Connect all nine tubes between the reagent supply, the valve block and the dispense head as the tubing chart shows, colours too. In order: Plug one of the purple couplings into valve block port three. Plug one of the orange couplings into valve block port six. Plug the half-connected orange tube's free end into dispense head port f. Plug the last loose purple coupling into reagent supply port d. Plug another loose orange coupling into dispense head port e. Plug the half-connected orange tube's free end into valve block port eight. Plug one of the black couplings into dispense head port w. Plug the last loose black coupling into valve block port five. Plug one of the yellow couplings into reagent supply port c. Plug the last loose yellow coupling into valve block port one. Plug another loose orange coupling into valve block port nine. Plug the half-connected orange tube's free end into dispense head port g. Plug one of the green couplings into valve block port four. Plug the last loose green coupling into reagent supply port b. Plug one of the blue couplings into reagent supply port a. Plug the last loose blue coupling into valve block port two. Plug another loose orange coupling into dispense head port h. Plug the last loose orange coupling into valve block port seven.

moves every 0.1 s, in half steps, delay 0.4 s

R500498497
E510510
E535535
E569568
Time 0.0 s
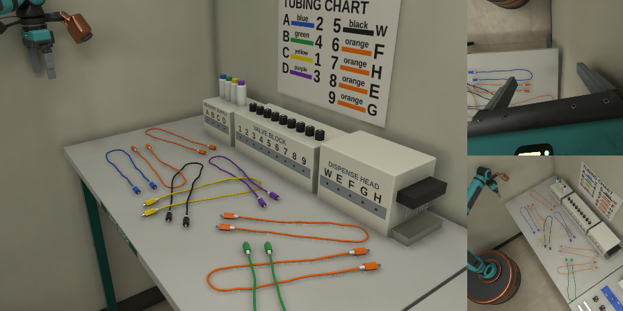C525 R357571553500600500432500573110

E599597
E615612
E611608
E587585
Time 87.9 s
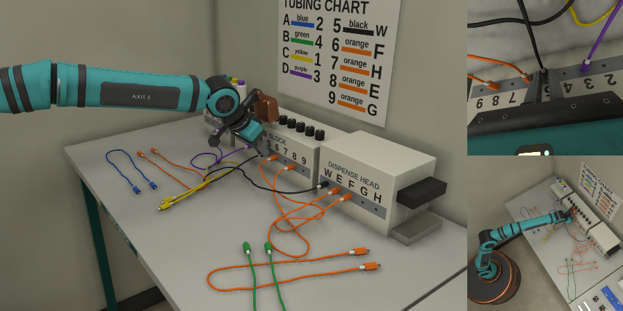C525 R518621513549581533445500583013

R494498498
hold
hold
hold
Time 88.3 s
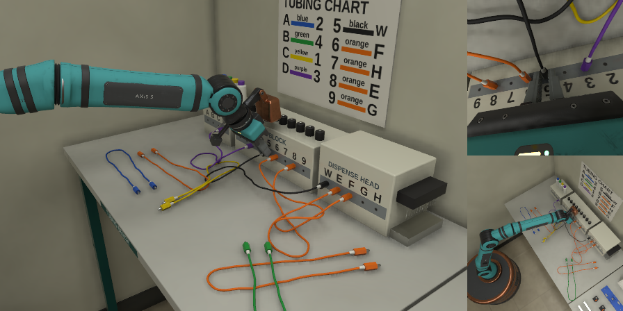C525 R519621513548582532445500583013

R496498499499498502515
R496498499499498502514
hold
hold
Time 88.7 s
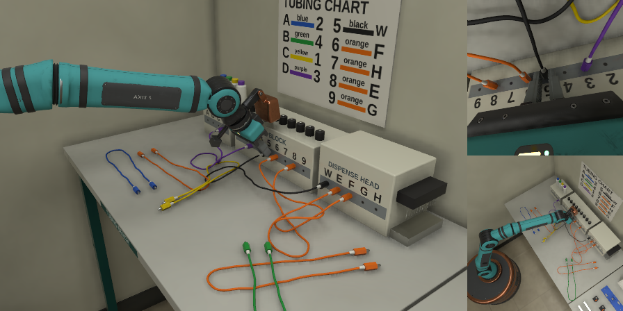C525 R519621513549581533445500583013

R490488493
R479474488
R459452475501504498500
R439432461500510500500
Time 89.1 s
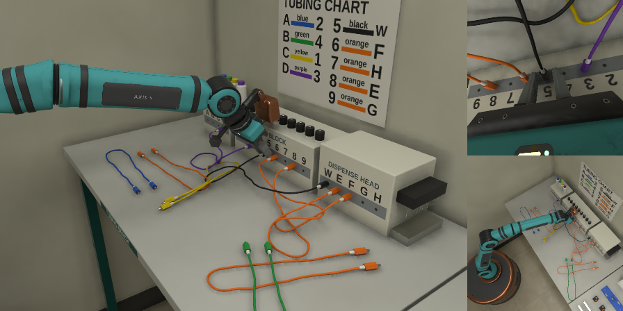C525 R519622513549581533444500583027

R427432454499528502500
R426448452498552503500
R432470457499572506500
R440486459498586508500
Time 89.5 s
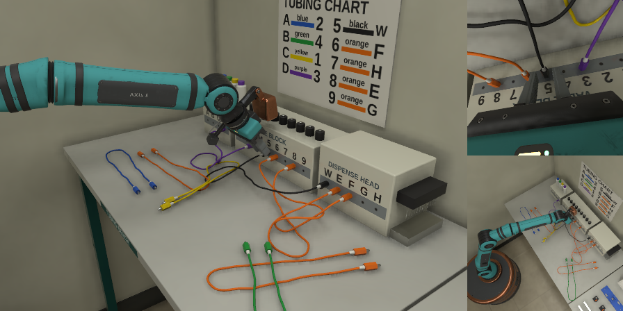C525 R516618511549581533444500583027

R443494462497592508500
R442498460498600508500
R438500458499606508500
R434500455500610508500
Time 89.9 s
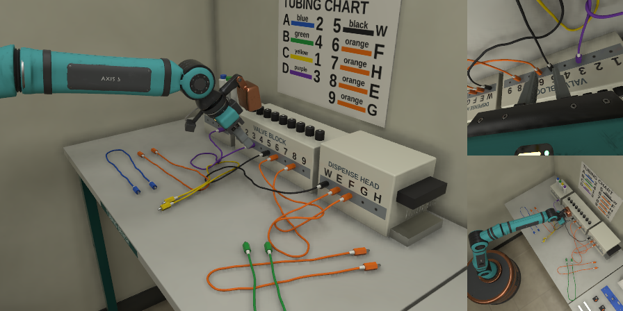C525 R505610504554582520466499594027

R430498457502612508500
R428500457503612507500
R426500459502614508500
R426502460505614509500
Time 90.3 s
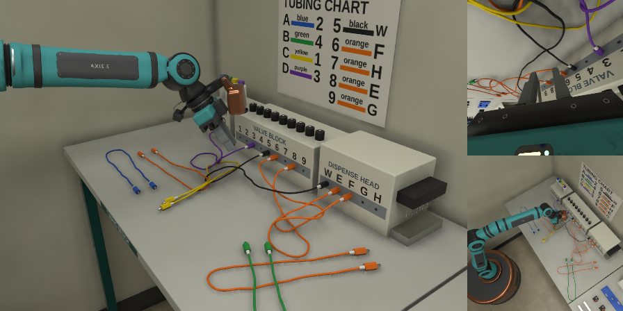C525 R495609497552585491520498598027

R425500460506614508500
R424500459508614505500
R423500461507612505500
R425500463507612504500
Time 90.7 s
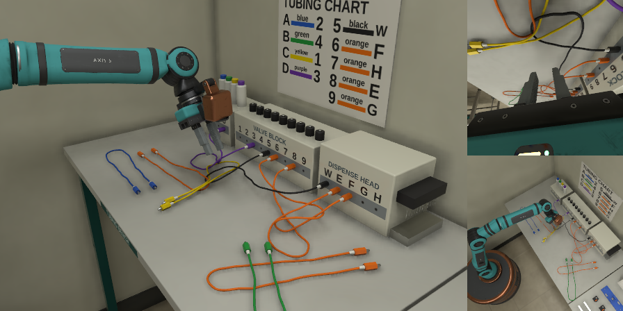C525 R484610490534587465575498566027

R424500466508612503500
R423502466512612499500
R422508468517610494500
R420530467515594494500
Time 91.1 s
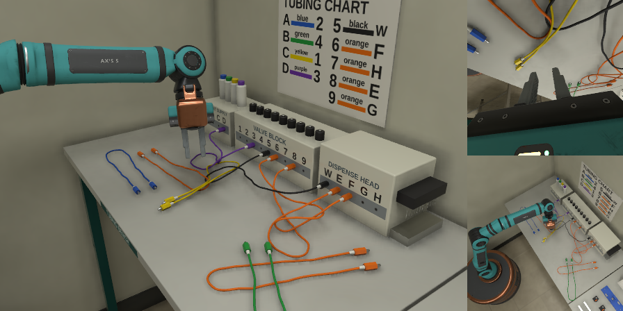C525 R472610483505590457600498507027

R419554466510574496500
R432564469501546502500
R449558476496522507500
R469538484494508508500
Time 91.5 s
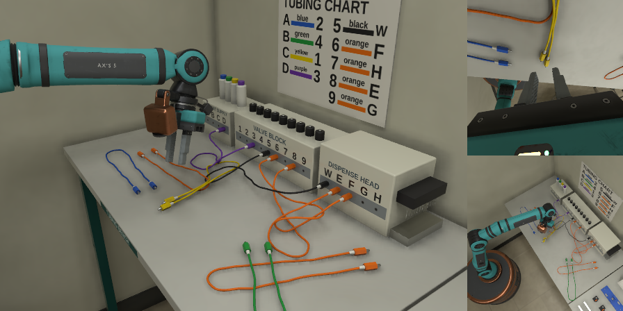C525 R459611478481593468585499447027

hold
hold
hold
hold
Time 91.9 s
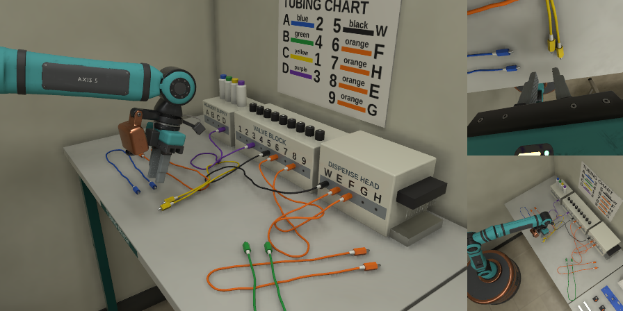C525 R448620472473594479562500422027

R511504506499500502500
R526512513496502505500
R544522519494504508500
R556526523493504509500
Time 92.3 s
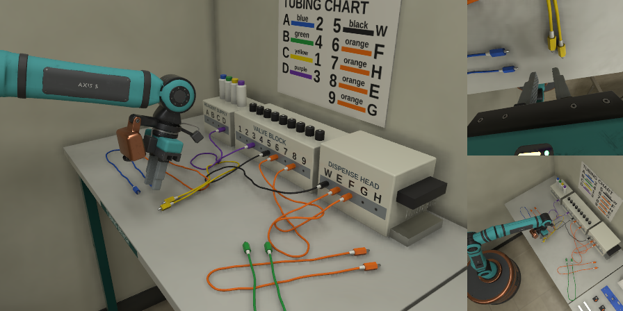C525 R446623471471593477561500421027

R554526521494504508500
R546524519495504506500
R528528513
R514530505
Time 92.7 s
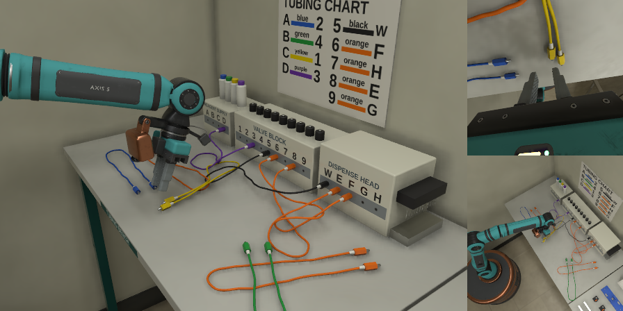C525 R451626473468591475560500420027

R511524488
R515512476500500500500
R514502478
hold
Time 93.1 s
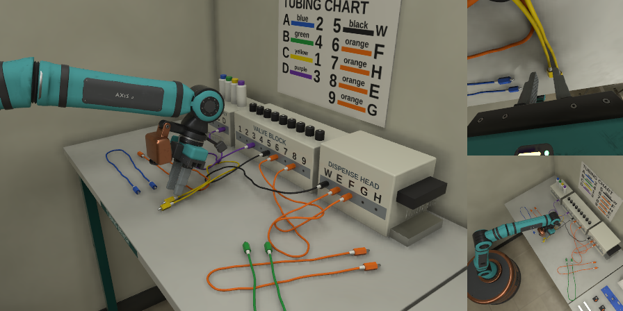C525 R459631476464589474559500419027

R492498501
R478498506
R467498498
R462498487
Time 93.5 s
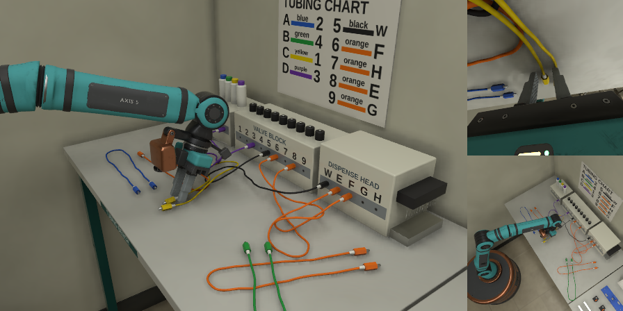C525 R461633473463589474559500419027

R472500484
hold
hold
R496498499
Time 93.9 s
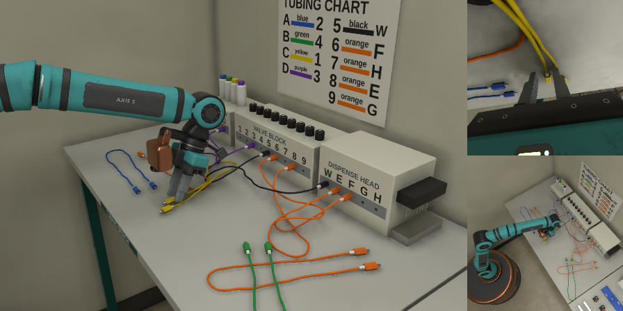C525 R458633474464589474559500419027

R496498499500500500473
hold
hold
hold
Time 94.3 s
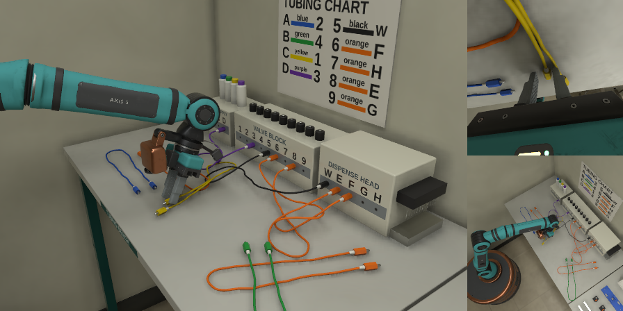C525 R456633472464589474559500419027

R497486500501500498500
R497466500505500494500
R496446499508500489500
R496434499511500485500
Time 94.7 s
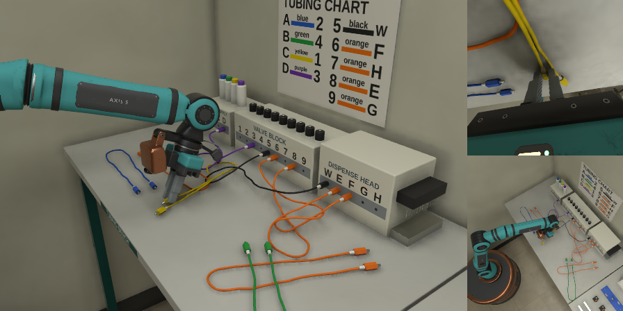C525 R456633472464589473559500419013

R496444499509500487500
R497464500
hold
hold
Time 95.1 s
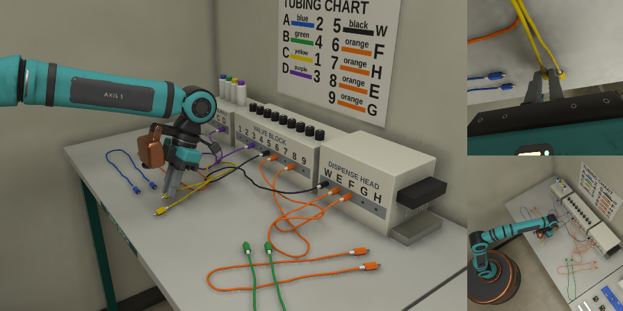C525 R455628472467591476559500419013

hold
hold
R497478500504500495500
R499458504506494492500
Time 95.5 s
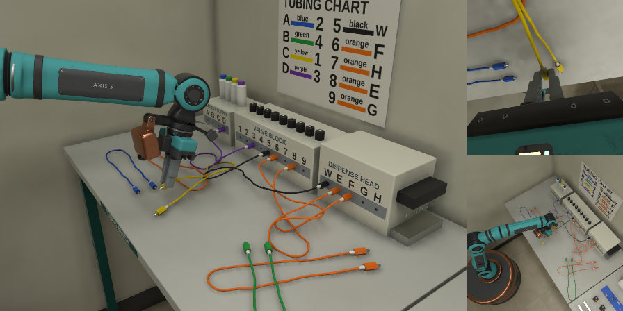C525 R455623472471593479559500419013

R500440520502474497500
R504434538495448504500
R508446560491422508500
R511456573489406506500
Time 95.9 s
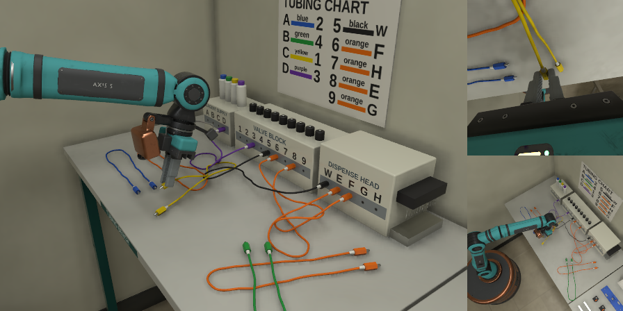C525 R455621472472594480559500419013

R511468582493396504500
R513474586492392503500
R513478588494392500500
R514482591493392498500
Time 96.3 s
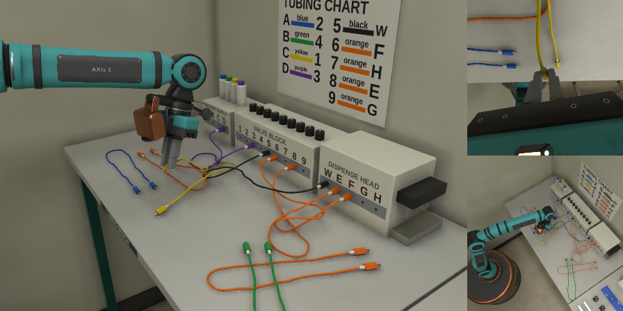C525 R457612479478593471581500441013

R514486595494390497500
R513490597494390496500
R514494600495390495500
R513496600496390494500
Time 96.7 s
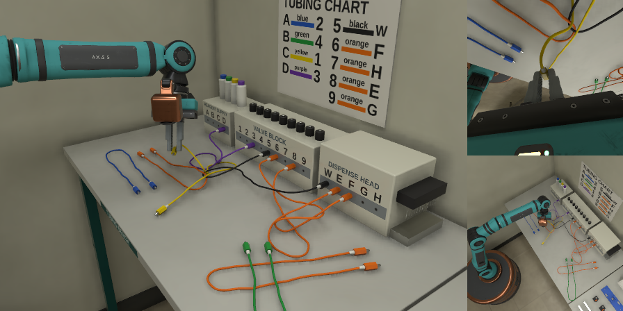C525 R459608493499591459600501499013

R511496601497390493500
R509498603498390493500
R510498604499390493500
R510500609500392493500
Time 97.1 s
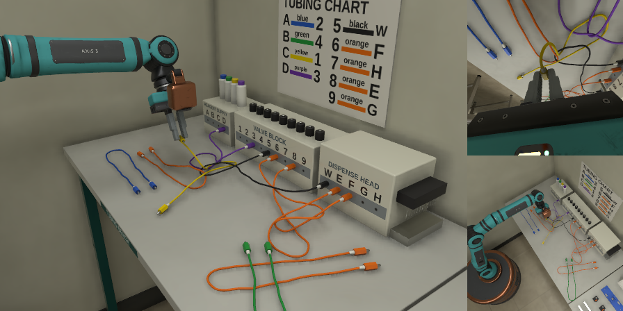C525 R462607509526590463581501559013

R509504613503394492500
R509510619505396493500
R509516628506402494500
R514526629504412494500
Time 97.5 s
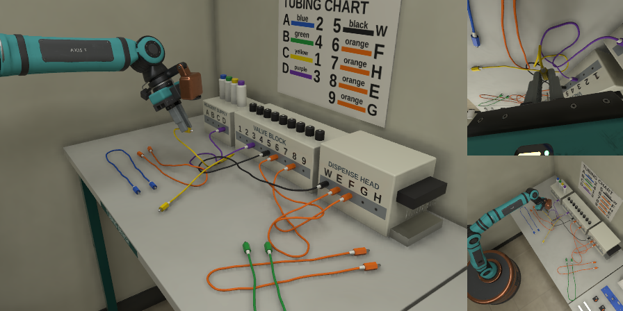C525 R464606526545588484530501595013

R527544619505430497500
R536560600505450498500
R541562571505472498500
R536552546
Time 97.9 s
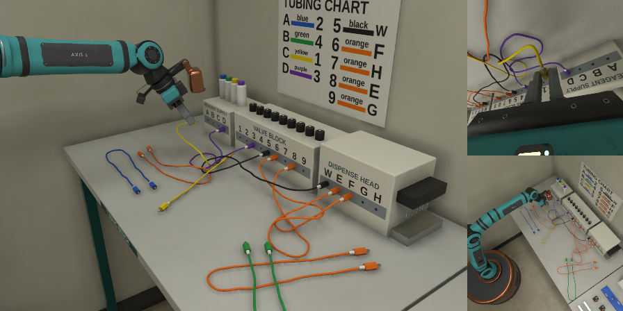C525 R466609547549586513472501596013

R524532522503496499500
hold
hold
hold
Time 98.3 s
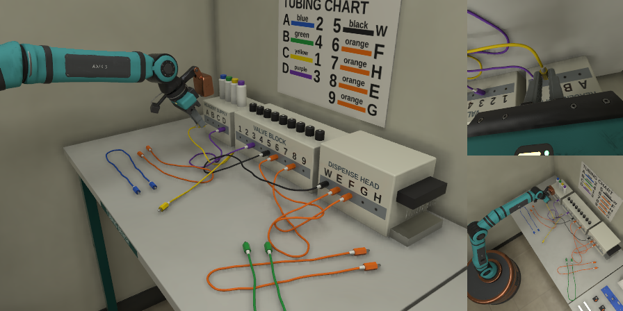C525 R472618563544585528446501584013

R510500507
R522502514
R530502520
R530500520
R527496517
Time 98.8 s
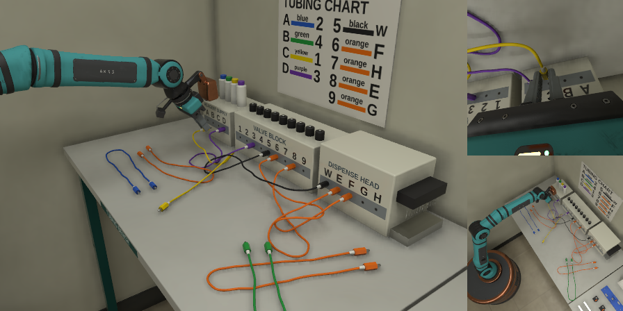C525 R474621565544585529445500584013

R523494515500500500500
R522496514
R520496513
hold
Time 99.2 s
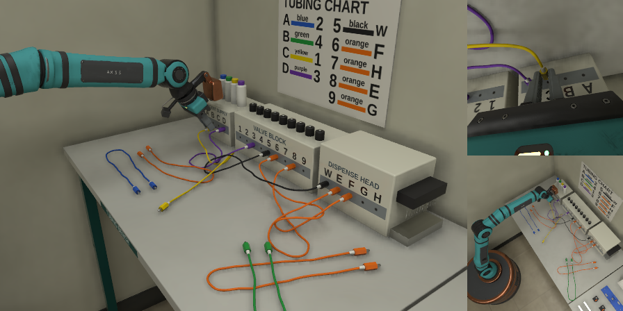C525 R478622568544585529446500584013

hold
R502498501
R496498495
hold
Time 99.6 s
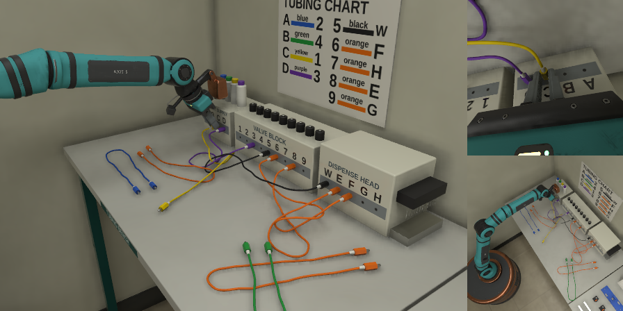C525 R481621570543586528445500584013

hold
hold
R496496495499502502514
hold
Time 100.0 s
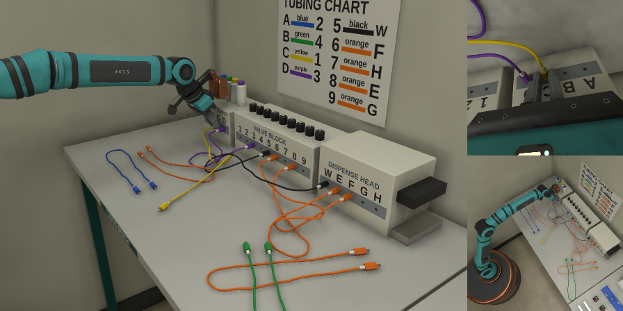C525 R482621570543586528445500584013

hold
R497496498500500500500
R496496500
R487484491
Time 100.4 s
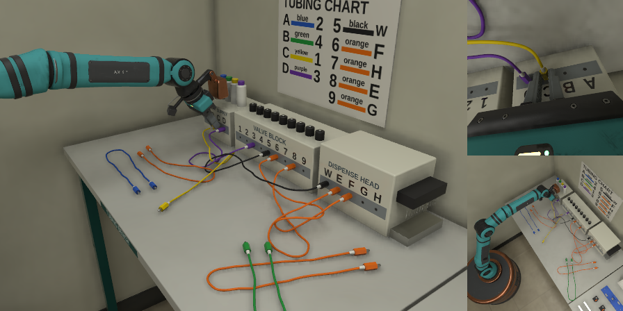C525 R482622570544585529445500584020

R473468483
R455444466500504500500
R443432449500514500500
R447438428500534500500
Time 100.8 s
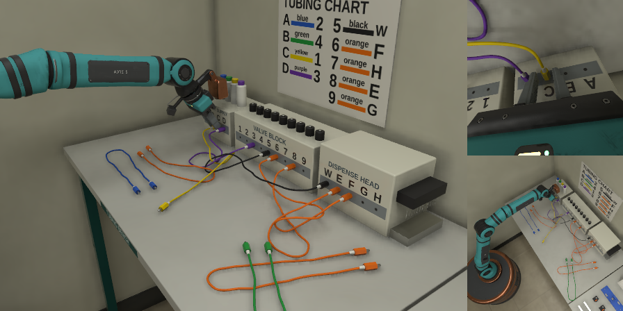C525 R481621570544585528446500584027

R457454410499558502500
R473476396498580504500
R481490389498594504500
R488496383499602504500
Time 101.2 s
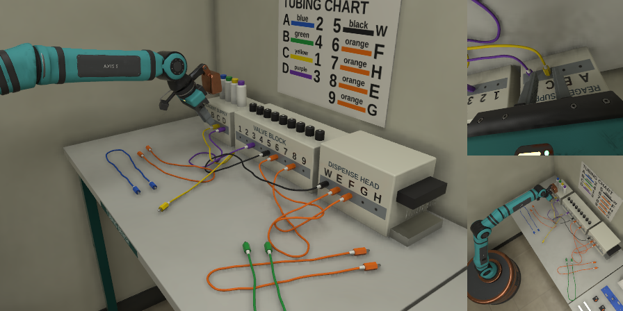C525 R476615565544585527448500585027

R486496382498604502500
R485496380498606502500
R485498381498606502500
R484498382499606502500
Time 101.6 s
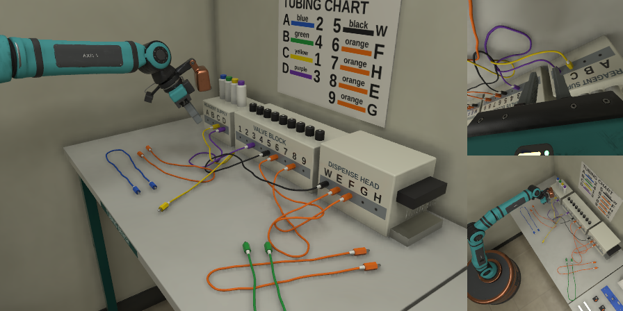C525 R470609549550586509484499599027

R482498382499604503500
R481498382499604503500
R480498383500604503500
R479498383500594503500
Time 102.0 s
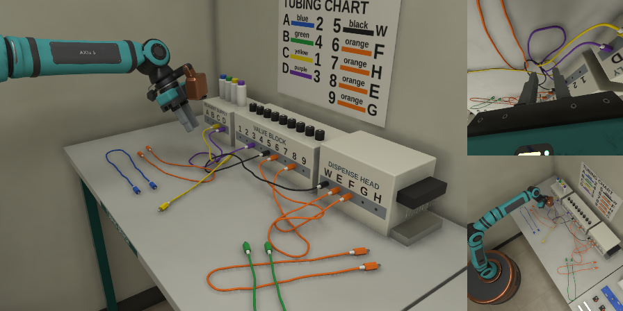C525 R468609532546587483536499593027

R480498384501580503500
R484498398499556502500
R487498421499532502500
R494498452
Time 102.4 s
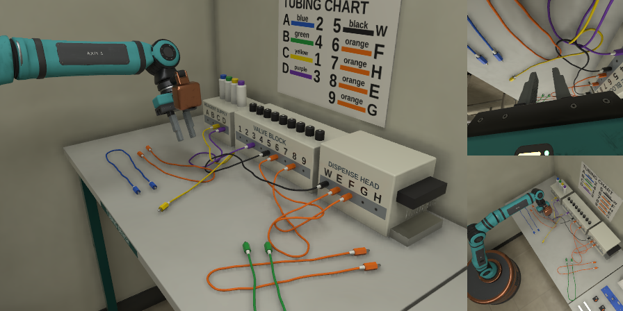C525 R465609511525588460586499551027

hold
R497498491
hold
hold
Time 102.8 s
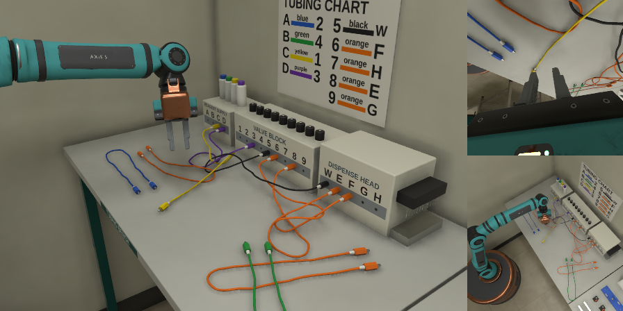C525 R462609495509588454598499518027

hold
R494504487498508500500
R490514472496518499500
R482528451490534501500
R477538433488546501500
